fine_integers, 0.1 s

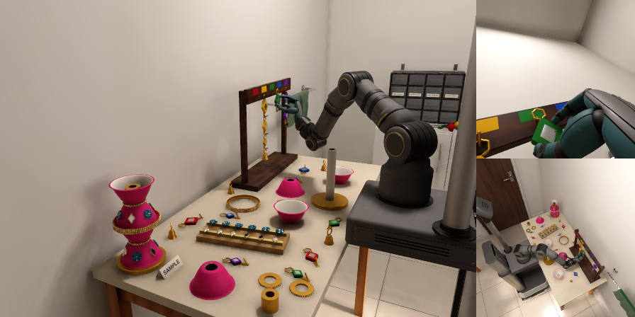R 555 -309 306, 89 29 36, -2 -76 64, 20, tips 14 16 105, 12 59 105, 6 37 55. Base. Camera 17 1027 537, 46 -83 -31, -88 -47 -3
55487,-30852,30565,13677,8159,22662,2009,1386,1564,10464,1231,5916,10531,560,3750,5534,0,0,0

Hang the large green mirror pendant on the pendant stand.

55860,-30804,30663,13305,8283,22761,493,1394,2201,10373,1307,5353,10422,562,3755,5469,-3,-10,-1
